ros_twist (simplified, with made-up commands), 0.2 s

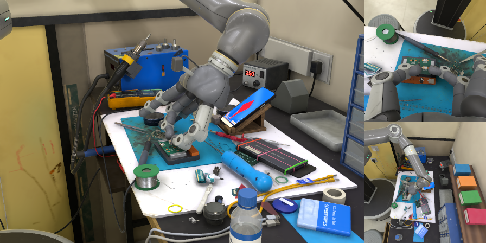R 490 -60 27, -60 -13 -79, -25 97 3, 14, tips 0 -20 158, 30 116 164, 0 17 161, -30 117 164. Base. Camera 402 -833 381, 13 92 -37, 99 -15 -1

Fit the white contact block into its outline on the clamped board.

twist: {linear: {x: 0.003, y: 0.004, z: 0.032}, angular: {x: 0.01, y: 0.00, z: 0.04}}
gripper: {position: 0.014}
thumb: {thumb_x: 0.000, thumb_y: 0.005, thumb_z: -0.001}
index: {index_x: 0.000, index_y: 0.000, index_z: 0.000}
middle: {middle_x: 0.000, middle_y: 0.000, middle_z: 0.000}
ring: {ring_x: 0.000, ring_y: -0.011, ring_z: 0.007}
cmd_vel: {linear: {x: 0.000, y: 0.000}, angular: {z: 0.00}}
